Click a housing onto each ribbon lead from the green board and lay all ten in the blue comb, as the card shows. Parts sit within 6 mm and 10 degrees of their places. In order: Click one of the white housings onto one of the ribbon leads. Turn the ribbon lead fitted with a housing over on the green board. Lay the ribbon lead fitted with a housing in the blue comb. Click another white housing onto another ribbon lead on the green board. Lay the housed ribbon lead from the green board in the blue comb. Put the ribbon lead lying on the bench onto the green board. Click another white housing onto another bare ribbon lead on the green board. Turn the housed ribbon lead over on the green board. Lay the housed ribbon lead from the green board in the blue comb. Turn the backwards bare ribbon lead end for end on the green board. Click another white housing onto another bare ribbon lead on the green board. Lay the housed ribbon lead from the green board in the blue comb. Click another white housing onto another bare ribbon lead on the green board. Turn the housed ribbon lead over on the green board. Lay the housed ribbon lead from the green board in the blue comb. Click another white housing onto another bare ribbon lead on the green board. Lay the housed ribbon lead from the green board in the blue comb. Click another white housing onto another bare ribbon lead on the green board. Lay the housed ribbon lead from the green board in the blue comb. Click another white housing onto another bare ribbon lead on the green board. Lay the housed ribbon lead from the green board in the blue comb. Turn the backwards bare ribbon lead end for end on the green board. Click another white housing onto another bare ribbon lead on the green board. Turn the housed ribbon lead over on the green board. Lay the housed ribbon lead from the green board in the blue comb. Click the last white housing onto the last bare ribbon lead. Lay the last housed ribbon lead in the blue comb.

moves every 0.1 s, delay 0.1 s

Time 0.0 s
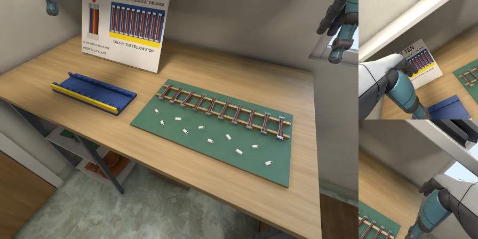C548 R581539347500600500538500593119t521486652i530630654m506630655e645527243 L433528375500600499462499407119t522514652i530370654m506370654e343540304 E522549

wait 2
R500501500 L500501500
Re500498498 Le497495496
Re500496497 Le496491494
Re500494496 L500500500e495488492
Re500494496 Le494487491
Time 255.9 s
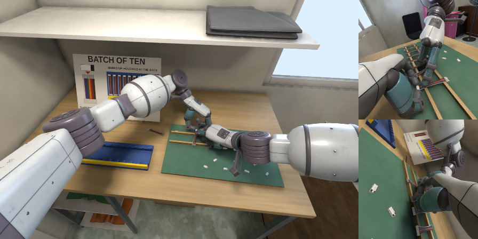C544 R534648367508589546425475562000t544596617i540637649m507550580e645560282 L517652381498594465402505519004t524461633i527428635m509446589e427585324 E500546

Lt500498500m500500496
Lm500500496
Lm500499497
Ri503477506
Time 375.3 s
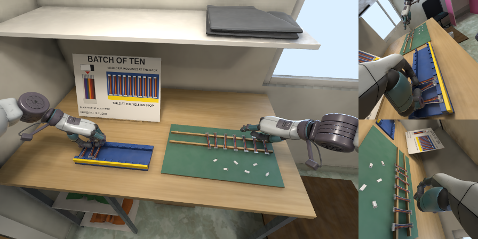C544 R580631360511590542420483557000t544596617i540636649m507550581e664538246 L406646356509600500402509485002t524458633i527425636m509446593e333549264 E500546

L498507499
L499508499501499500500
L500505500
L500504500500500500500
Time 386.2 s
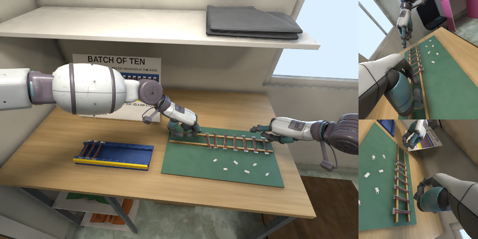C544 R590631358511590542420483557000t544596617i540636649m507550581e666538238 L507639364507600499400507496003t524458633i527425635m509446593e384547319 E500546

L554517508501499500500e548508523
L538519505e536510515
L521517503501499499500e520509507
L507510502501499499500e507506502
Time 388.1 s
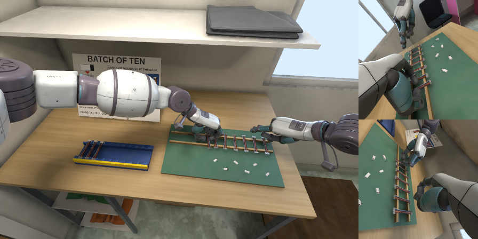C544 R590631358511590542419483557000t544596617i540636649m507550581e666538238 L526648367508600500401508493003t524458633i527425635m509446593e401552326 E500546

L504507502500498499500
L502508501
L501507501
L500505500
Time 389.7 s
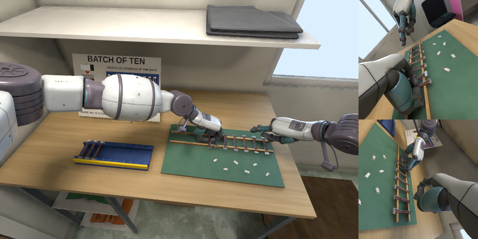C544 R590631358511590542420483557000t544596617i540636649m507550581e666538238 L528652367509600500401509491000t524454633i528429634m509446589e402555326 E500546

Lm500500496
Lm500500496
Lm500500497
hold
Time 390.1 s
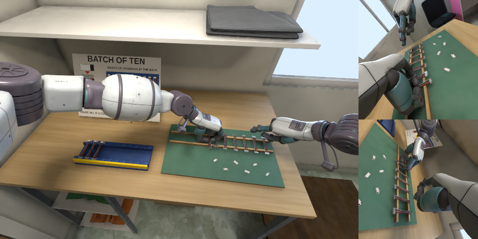C544 R590631358511590542420483557000t544596617i540636649m507550581e666538238 L528652367509600500401509491000t524454633i528429635m509446584e402555326 E500546

Lm500499498
L500499500
L500494500
L499488500501498501500e499484502
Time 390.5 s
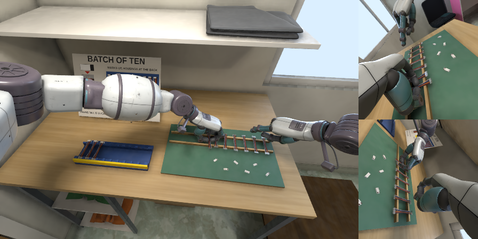C544 R590631358511590542420483557000t544596617i540636649m507550581e666538238 L528651367509600500401509491000t524454632i528430634m509445582e402554326 E500546

L498489501501492501500e501472504
L498493501500486500500e502466504
L498497500500483500500e502475503
L499496500500482500500e495493499
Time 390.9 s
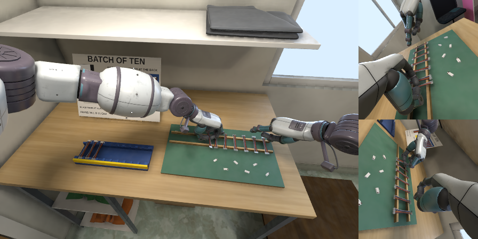C544 R590631358511590542419483557000t544596617i540636649m507550581e666538238 L527648368508600502404508475000t525453632i528430634m509445582e403543328 E500546

L499496500500481500500e486518493
L498495501500480499500e481532489
L497496502501479499500i500502500
L496496502501474500500
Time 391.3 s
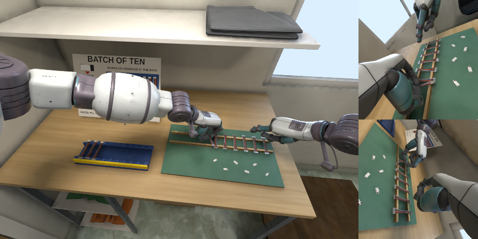C544 R590631358511590542419483557000t544596617i540636649m507550581e666538238 L526646368508600503414508450000t525453632i528430635m509445582e397553325 E500546

L496494502501468500500i500502499
L496493501501465500500t500498500i500502499e500535492
L495494501501465500500e508528496
L495494501501465500500e514522500
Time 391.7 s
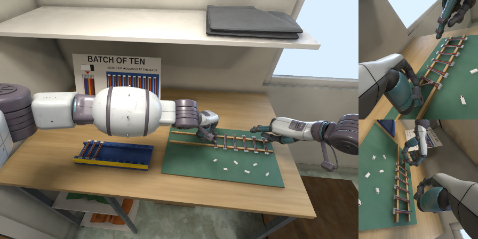C544 R590631358511590542420483557000t544596617i540636649m507550581e666538238 L524644369506600506446508416000t525452632i527431635m509445582e396566321 E500546

L494496500501465501500i500503499e520521502
L494497501501465501500e525518504
L494497501500465501500e529517505
L494499500500465501500t500498500e532516505
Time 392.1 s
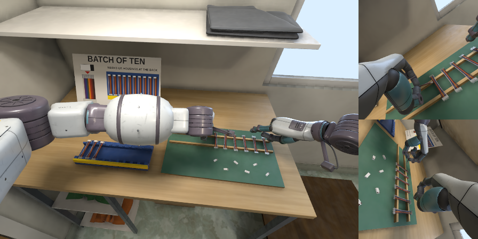C544 R590631358511590542420483557000t544596617i540636649m507550581e666538238 L522642369503600508492508401000t525452632i527431635m509445582e404574322 E500546

L494500500500465502500e536509508
L493501500500466502500e536507507
L494501500499466502500e536511505
L494503500499465502500e537517501
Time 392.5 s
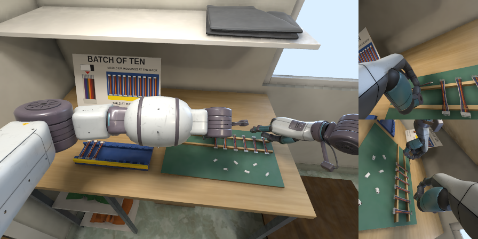C544 R590631358511590542420483557000t544596617i540636649m507550581e666538238 L519642370499600508539508408000t524451632i527431636m509445582e417579324 E500546

L494503500499465502500i501504498e537517501
L495504499499465502500e536501506
L496506499499466502500e536471516
L497504500499466502500e537451521
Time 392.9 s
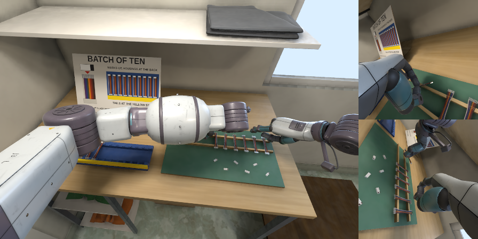C544 R590631358511590542420483557000t544596617i540636649m507550581e666538238 L517643370495600506578508437000t524451632i528431636m509445582e430578326 E500546

L496504500499466501500e536452518
L497505499498466501500e533466511
L498506500498469500500e529476507
L498510500498480500500e521484504
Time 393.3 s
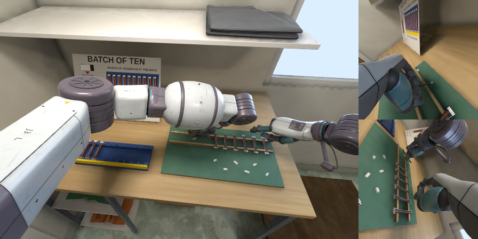C544 R590631358511590542420483557000t544596617i540636649m507550581e666538238 L515645370492600504597508479000t524451633i528431636m509445582e443564332 E500546

L497514500498491501500e512488502
L498512500e507494501
L499509499e503500500
L500506499e501502500
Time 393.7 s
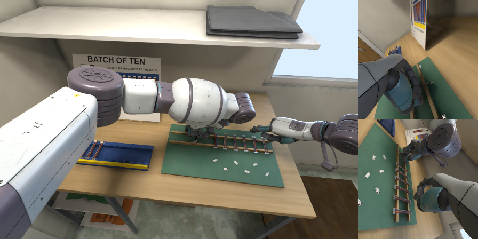C544 R590631358511590542420483557000t544596617i540636649m507550581e666538238 L514650370491600502599509487000t524451633i528431636m509445582e446561332 E500546

L500504500
hold
hold
hold
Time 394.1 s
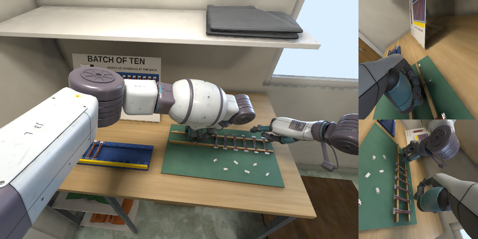C544 R590631358511590542420483557000t544596617i540636649m507550581e666538238 L514650370491600502599509487000t524452633i528432635m509445582e447561332 E500546

hold
Lt500499500i500502499
Lt500499500i500501500
Lt500501500i500499500
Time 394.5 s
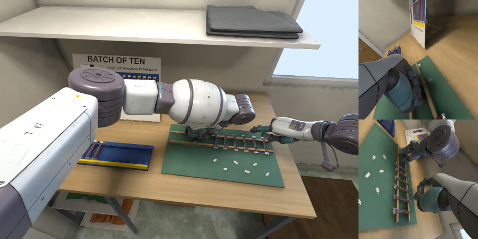C544 R590631358511590542420483557000t544596617i540636649m507550581e666538238 L514651370491600502599509487000t524452633i527432635m509445582e447561332 E500546

hold
Lt500502500i500499500
Li500499500
Lt500505500i499495500
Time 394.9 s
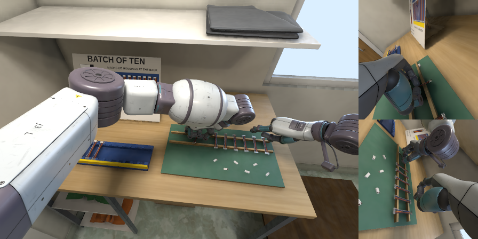C544 R590631358511590542420483557000t544596617i540636649m507550581e666538238 L514651370491600502599509487000t524454633i528430636m509445582e447561332 E500546

Lt501510501i499490499m500501505
Lm500500507
Lt500505500i499495500m500500507
Lm500500506
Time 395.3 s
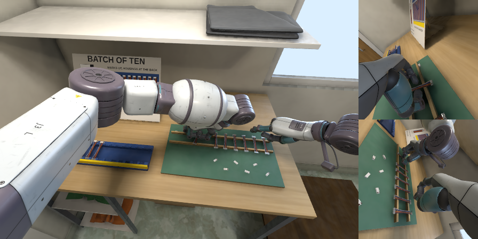C544 R590631358511590542420483557000t544596617i540636649m507550581e666538238 L514651370491600502599509487009t525463633i526421635m509445588e447561332 E500546

hold
hold
L500502500m500500501
L500503500
L500504500
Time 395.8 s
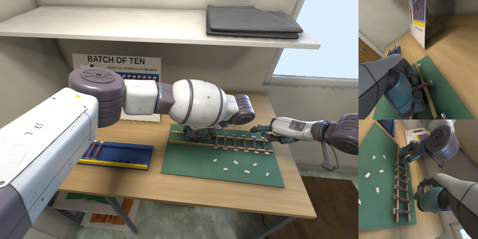C544 R590631358511590542420483557000t544596617i540636649m507550581e666538238 L514651370491600502599509487010t524463633i526420635m509446592e447562332 E500546

L501503500
hold
L500499500
L499496500
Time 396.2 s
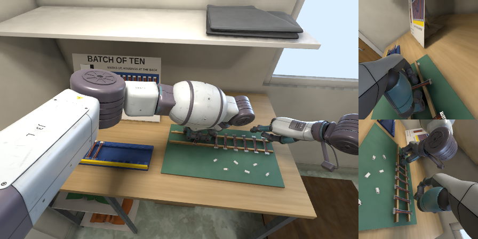C544 R590631358511590542420483557000t544596617i540636649m507550581e666538238 L515652370491600502599509487010t524463633i526420635m509446592e447562332 E500546

L500491500
L500487500
L500484500500503500500
L500483499500511500500
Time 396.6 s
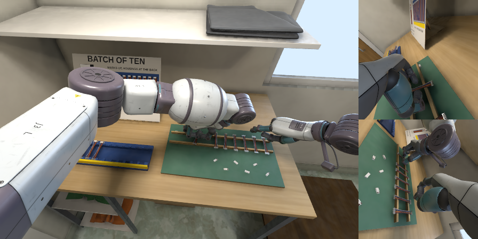C544 R590631358511590542420483557000t544596617i540636649m507550581e666538238 L514648370491600502599509487010t524463633i526420635m509446592e446560332 E500546

L500484499500514500500
L499491500
Le499494501
hold
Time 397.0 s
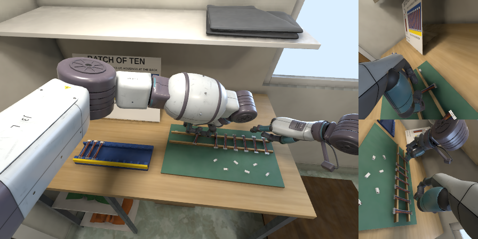C544 R590631358511590542419483557000t544596617i540636649m507550581e666538238 L514643370492600503596509473010t524463633i526420635m509446592e443555333 E500546

hold
L499498500498505495500
L497496500498511491500
L494492502498520488500
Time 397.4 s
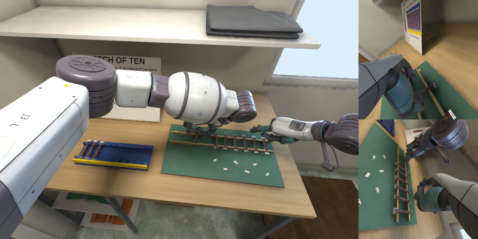C544 R590631358511590542420483557000t544596617i540636649m507550581e665538238 L514643370496600502595505469010t524463633i526420635m509446592e438553333 E500546

L492490503498528488500e451481498
L489489505497534488500e444478495
L488491506496536489500e442481491
L487494507496537490500e442487488
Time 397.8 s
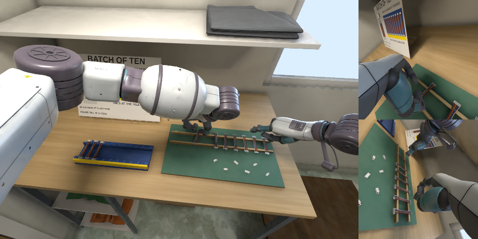C544 R590631358511590542419483557000t544596617i540636649m507550581e666538238 L512640371511599496575489434010t524463633i526420635m509446592e418546332 E500546

L487495509496537490500e446489486
L486497509495537491500e451492485
L486496510496537492500e456494484
L486499508496537494500e463498485
